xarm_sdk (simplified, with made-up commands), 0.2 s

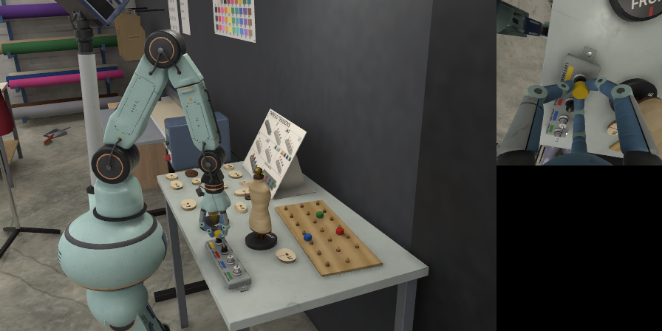R 264 -120 63, 0 0 -100, 98 -19 0, 20, tips 0 -16 146, 17 9 146, -16 9 146. Base. Camera -75 -1384 782, 32 88 -35, 93 -35 -5
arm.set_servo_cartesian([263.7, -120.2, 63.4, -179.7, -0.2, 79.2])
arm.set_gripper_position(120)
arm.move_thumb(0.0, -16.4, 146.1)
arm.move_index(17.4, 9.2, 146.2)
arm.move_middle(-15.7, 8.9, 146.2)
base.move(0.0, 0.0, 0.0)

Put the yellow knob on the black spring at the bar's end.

arm.set_servo_cartesian([263.6, -119.2, 64.0, -179.7, -0.2, 53.2])
arm.set_gripper_position(33)
arm.move_thumb(1.0, -1.2, 138.7)
arm.move_index(-2.4, -2.2, 134.9)
arm.move_middle(1.8, -2.5, 135.7)
base.move(0.1, 0.0, 0.0)
